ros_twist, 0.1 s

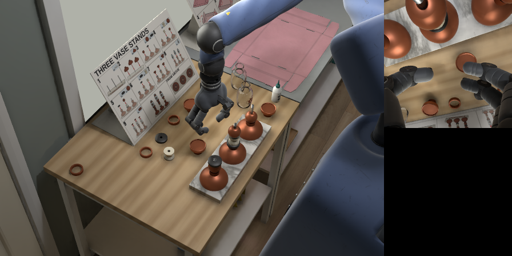R 660 -172 110, -3 -1 -100, 9 100 -1, 46, tips 0 -35 159, 15 33 160, -15 33 160. Base. Camera -178 660 1399, 50 -45 -74, -66 -75 1

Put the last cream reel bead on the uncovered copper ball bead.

twist: {linear: {x: 0.131, y: 0.172, z: -0.099}, angular: {x: -0.03, y: 0.01, z: 0.34}}
gripper: {position: 0.046}
thumb: {thumb_x: 0.000, thumb_y: 0.000, thumb_z: 0.000}
index: {index_x: 0.000, index_y: 0.000, index_z: 0.000}
middle: {middle_x: 0.000, middle_y: 0.000, middle_z: 0.000}
cmd_vel: {linear: {x: 0.000, y: 0.000}, angular: {z: 0.00}}
